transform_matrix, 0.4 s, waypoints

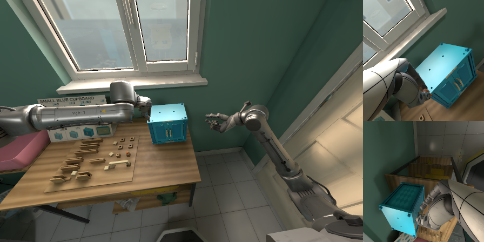R 614 -214 256, 56 83 -4, -2 -3 -100, 7, tips 16 33 134, 17 68 136, 7 47 80, -11 43 71. L 646 107 280, 4 -1 -100, -97 23 -4, 0, tips 17 -39 133, 17 -60 135, 7 -49 68, -11 -46 60. Base. Head -7 42. Camera 139 -10 695, 73 -9 -68, -12 -99 0
right matrix: 0.828 -0.020 0.561 0.614 -0.561 -0.030 0.827 -0.214 0.000 -0.999 -0.036 0.256; gripper: 0.007; thumb: 0.016 0.033 0.134; index: 0.017 0.068 0.136; middle: 0.007 0.047 0.080; ring: -0.011 0.043 0.071
left matrix: -0.227 -0.973 0.043 0.646 -0.974 0.227 -0.006 0.107 -0.004 -0.044 -0.999 0.280; gripper: 0.000; thumb: 0.017 -0.039 0.133; index: 0.017 -0.060 0.135; middle: 0.007 -0.049 0.068; ring: -0.011 -0.046 0.060
base: 0.000 0.000 0.000
head: -0.118 0.738

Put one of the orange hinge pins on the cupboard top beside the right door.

right matrix: 0.828 -0.020 0.560 0.614 -0.561 -0.029 0.828 -0.215 0.000 -0.999 -0.035 0.255; gripper: 0.008
left matrix: -0.317 -0.947 0.041 0.681 -0.948 0.317 -0.009 -0.055 -0.005 -0.042 -0.999 0.275; thumb: 0.020 -0.070 0.119; index: 0.024 -0.028 0.119; middle: 0.007 -0.048 0.068; ring: -0.011 -0.045 0.061
